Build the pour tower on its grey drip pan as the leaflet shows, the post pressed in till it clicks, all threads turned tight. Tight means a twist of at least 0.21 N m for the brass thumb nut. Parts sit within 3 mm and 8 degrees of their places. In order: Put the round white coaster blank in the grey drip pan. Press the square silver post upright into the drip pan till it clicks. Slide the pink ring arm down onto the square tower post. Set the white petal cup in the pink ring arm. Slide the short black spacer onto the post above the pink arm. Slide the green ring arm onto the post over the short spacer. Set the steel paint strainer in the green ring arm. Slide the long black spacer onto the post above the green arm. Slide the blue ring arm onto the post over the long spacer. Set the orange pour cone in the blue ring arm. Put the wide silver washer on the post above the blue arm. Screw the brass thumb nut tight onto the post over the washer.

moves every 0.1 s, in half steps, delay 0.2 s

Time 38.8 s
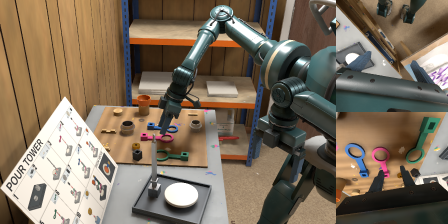C529 R492672529466594494510498401044e550585586 L569642433500600499560500420110e614597375

hold
hold
R500500500
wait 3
R503514500500500500492
R503528500
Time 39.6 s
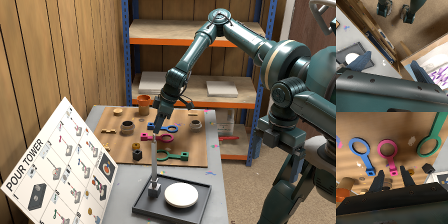C529 R488674534466594500501500400044e548588586 L569642433500600499560500420110e614597375

R501536499
R500538500
R500532500
R500522500
R501512499
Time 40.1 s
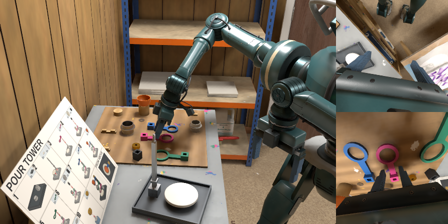C529 R489681534466594500501500400036e547593586 L569642433500600499560500420110e614597375

hold
hold
hold
R500498500500500500464
hold
hold
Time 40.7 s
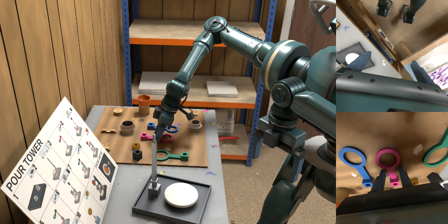C529 R489685534466594500501501400036e546595586 L569642433500600499560500420110e614597375

hold
hold
hold
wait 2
R501484493500502500500
R502464483
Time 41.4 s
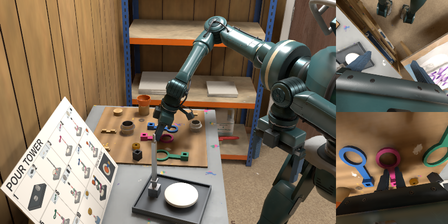C529 R489684534466594500501501400017e546595586 L569642433500600499560500420110e614597375

R506448462500504500500
R508440442500506500500
R509432429500508500500
R509424423500510500500
R510422422500510500500e455664439
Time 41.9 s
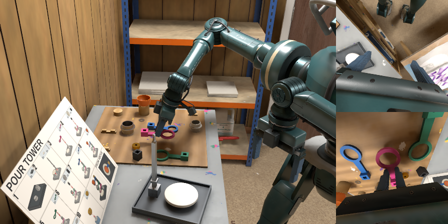C529 R490674526466594501498500400017e545598586 L569642433500600499560500420110e614597375

R511422420500510500500
R511430420501508501500
R510442427501506501500e446534403
R509448432500506500500e451484427
R510450433500508500500e454444446
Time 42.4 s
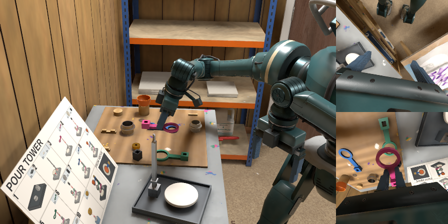C529 R493653505467594504489500401017e533631569 L569642433500600499560499420110e614597375

R510452433500508500500e459430448
R511450423499508499500e461426433
R515446410499510499500e465424421
R516446400500512500500e471424408
R516450398499512501500e482430402 Le500498500
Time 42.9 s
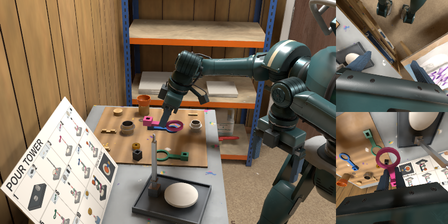C529 R496640486467594507482501402017e521618550 L569642433500600499560499420110e614598375

R516460403499510501500e493434408
R515466413499508501500e501434419
R512478432499506501500e506442440
R507496454499504499500e507462463
R503506476499504499500e505482483
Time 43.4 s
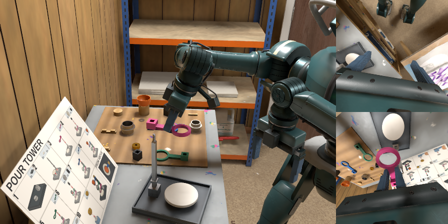C529 R500627459468594510471501404016e517599525 L569642433500600499560499420110e614597375

hold
hold
hold
hold
hold
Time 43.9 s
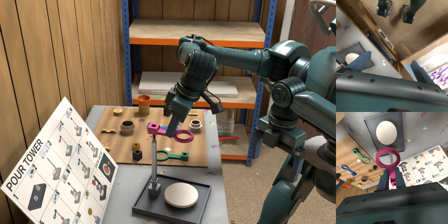C529 R501627453468594511469500405016e518593520 L569642433500600499560500420110e614597375

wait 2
R501502501
R503506503e500494508
R501510501e502488507
R500510500e502490504
R500512500e502492504
R500510500e502490504
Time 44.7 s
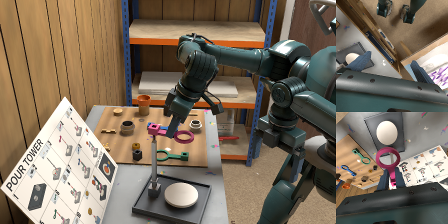C529 R501628453468594511469500405016e518592521 L569642433500600499560500420110e614597375

R501510501e502490504
R500510500e502494504
R500512500e500500503
R500510500
R500510500
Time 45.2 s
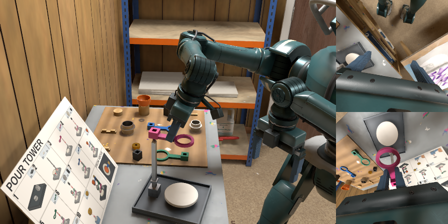C529 R502631453468594511469500405016e518590522 L569642433500600499560500420110e614597375

R500512500
R500512500
R500510500
R500510500
R500510500
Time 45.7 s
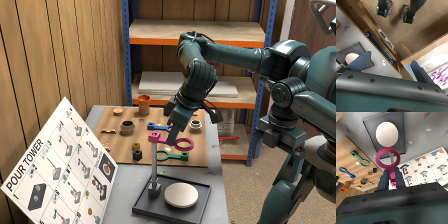C529 R501634453468594511469500405016e518591522 L569642433500600499560500420110e614597375

R503512500
R503512500
hold
hold
R503502500
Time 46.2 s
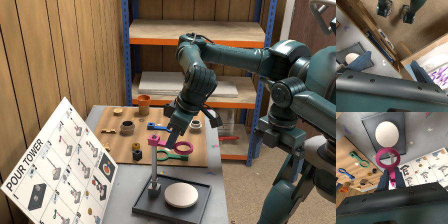C529 R501637453468594511469500405016e518592522 L569642433500600499560500420110e614597375

R503514500
R503530500
R503546500
R503560500
R501566499
